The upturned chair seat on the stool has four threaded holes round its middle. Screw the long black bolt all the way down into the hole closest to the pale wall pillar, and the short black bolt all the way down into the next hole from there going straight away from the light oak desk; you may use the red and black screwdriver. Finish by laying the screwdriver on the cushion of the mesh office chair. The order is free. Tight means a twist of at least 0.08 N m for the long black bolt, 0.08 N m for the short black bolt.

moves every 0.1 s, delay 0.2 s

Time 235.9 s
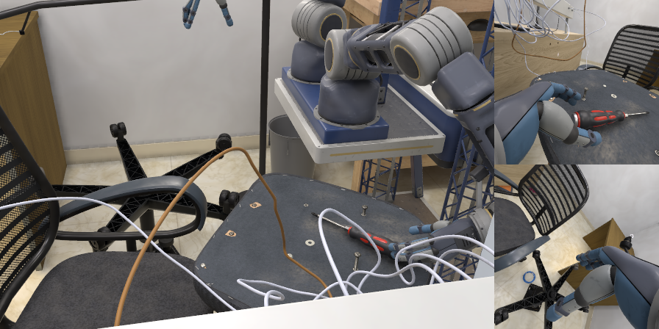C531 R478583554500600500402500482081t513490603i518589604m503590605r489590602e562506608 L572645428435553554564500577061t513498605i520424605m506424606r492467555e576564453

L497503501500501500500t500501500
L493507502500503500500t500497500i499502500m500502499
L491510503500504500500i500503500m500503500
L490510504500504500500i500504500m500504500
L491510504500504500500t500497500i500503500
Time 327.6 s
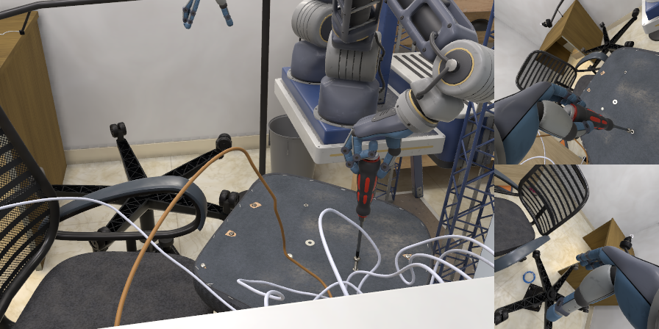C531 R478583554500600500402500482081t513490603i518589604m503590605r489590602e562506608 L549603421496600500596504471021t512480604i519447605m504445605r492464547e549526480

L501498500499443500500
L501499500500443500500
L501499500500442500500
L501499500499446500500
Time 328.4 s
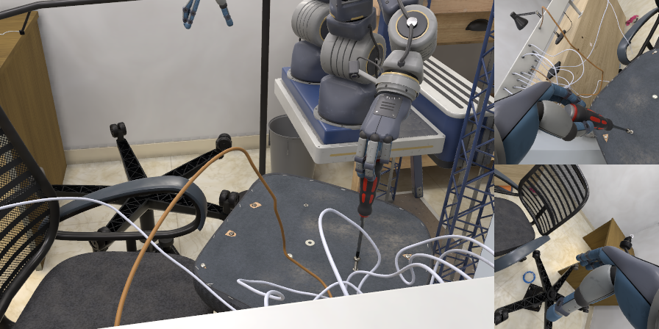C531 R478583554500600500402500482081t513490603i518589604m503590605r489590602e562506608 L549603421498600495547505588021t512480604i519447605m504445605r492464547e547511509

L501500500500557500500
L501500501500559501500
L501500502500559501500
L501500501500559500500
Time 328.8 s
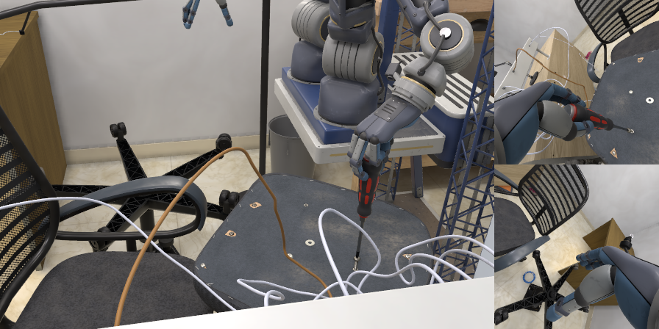C531 R478583554500600500402500482081t513490603i518589604m503590605r489590602e562506608 L549603421496600497595504531021t512480604i519447605m504445605r492464547e548519492

L502500501500559500500
L502500501500558500500
L502500501500557500500
L501500501501554500500
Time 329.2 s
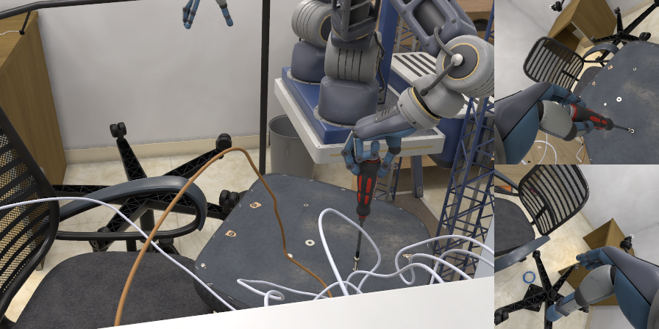C531 R478583554500600500402500482081t513490603i518589604m503590605r489590602e562506608 L549603422496600501584504446021t512480604i519447605m504445605r492464547e548530477

L501499500501534500500
L500498500500508500500
L500498501499477500500e508490507
L500498501500454500500
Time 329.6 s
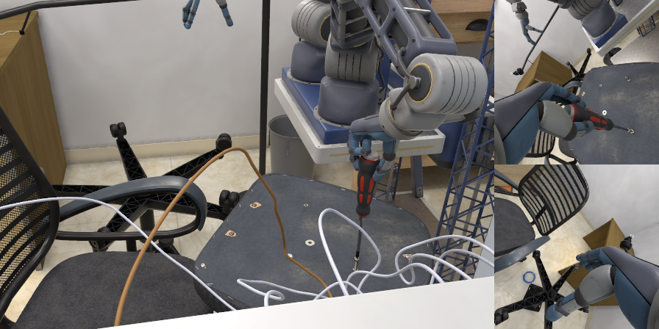C531 R478583554500600500402500482081t513490603i518589604m503590605r489590602e562506608 L549603422497600504549505413021t512480604i519447605m504445605r492464547e546536472

L500498501500443501500
L500498500499442501500
L500498500500442500500
L500498500500442500500
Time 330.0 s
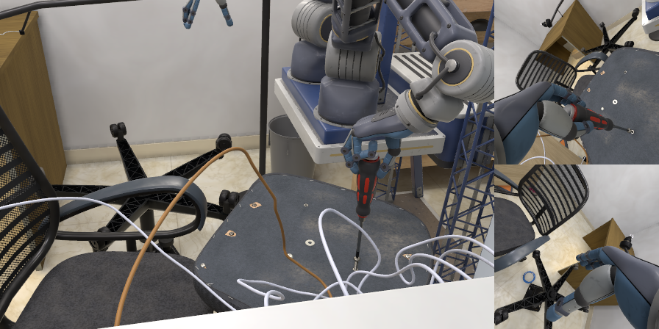C531 R478583554500600500402500482081t513490603i518589604m503590605r489590602e562506608 L549603421495600500596504471021t512480604i519447605m504445605r492464547e549526481

L501498500500442500500
L501499500500442500500
L501499499499443500500
L501499500499447500500
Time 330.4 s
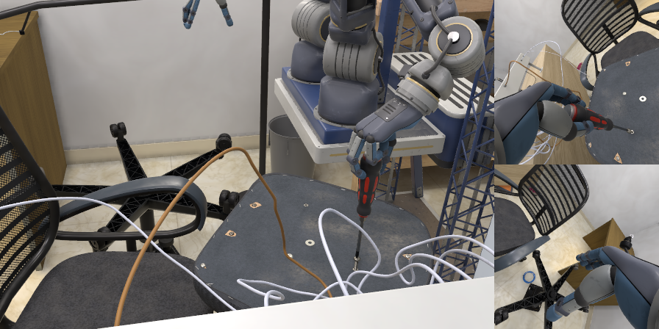C531 R478583554500600500402500482081t513490603i518589604m503590605r489590602e562506608 L549603421497600497583505555021t512480604i519447605m504445605r492464547e547516498

L502500500500466500500
L501500500500492500500
L501500500500523499500
L500500500499546499500
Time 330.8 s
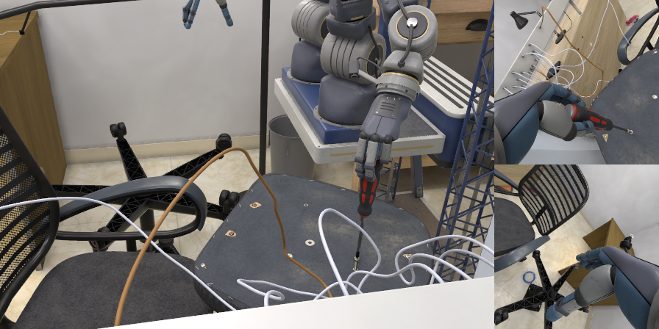C531 R478583554500600500402500482081t513490603i518589604m503590605r489590602e562506608 L549603421498600495547505588021t512480604i519447605m504445605r492464547e547511508

L501500500499557500500
L501500501500559500500
L502500502501559500500
L501500502501559500500
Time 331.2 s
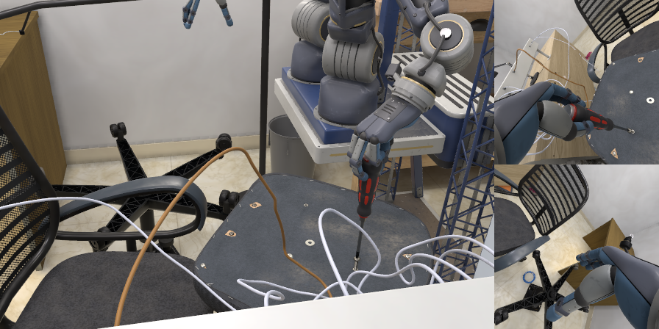C531 R478583554500600500402500482081t513490603i518589604m503590605r489590602e562506608 L549603421496600497595504531021t512480604i519447605m504445605r492464547e548519492

L502500501500558500500
L502500501500558501500
L501500501501558500500
L501500500500554500500
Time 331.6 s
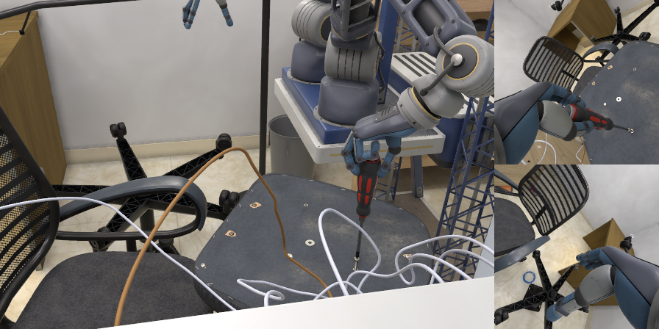C531 R478583554500600500402500482081t513490603i518589604m503590605r489590602e562506608 L549603422496600501584504446021t512480604i519447605m504445605r492464547e548530476

L501500500500533500500
L500500500500511500500
L500500501500502500500
hold
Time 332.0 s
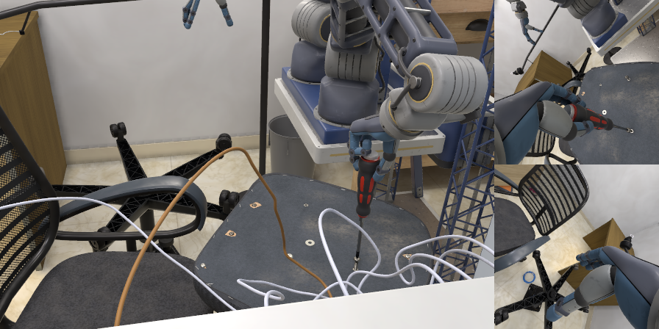C531 R478583554500600500402500482081t513490603i518589604m503590605r489590602e562506608 L549603421497600503547504412021t512480604i519447605m504445605r492464547e546536471

hold
L501499500
L501498500500495500500e505497501
L500498501500475500500
L500498501499454500500
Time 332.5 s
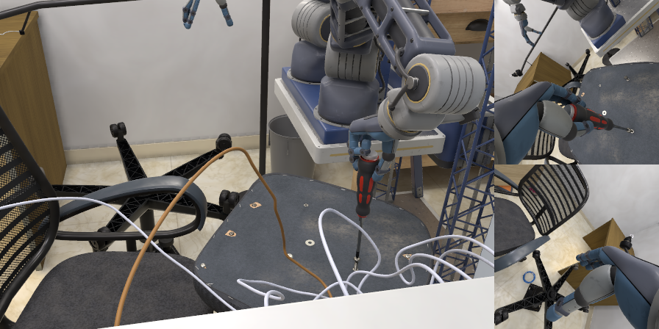C531 R478583554500600500402500482081t513490603i518589604m503590605r489590602e562506608 L549603422497600504547504412021t512480604i519447605m504445605r492464547e547535472

L500498500499444501500
L500498500500442501500
L500498500500442501500
L500498500500443500500
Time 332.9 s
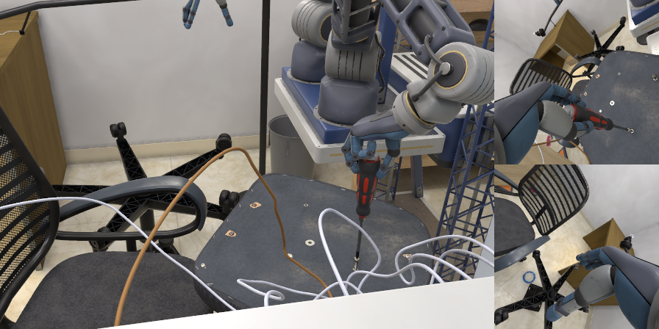C531 R478583554500600500402500482081t513490603i518589604m503590605r489590602e562506608 L549603421495600500592504461021t512480604i519447605m504445605r492464547e549526480

L501498500500443500500
L501499500500442500500
L501499500500442500500
L501499500499446500500
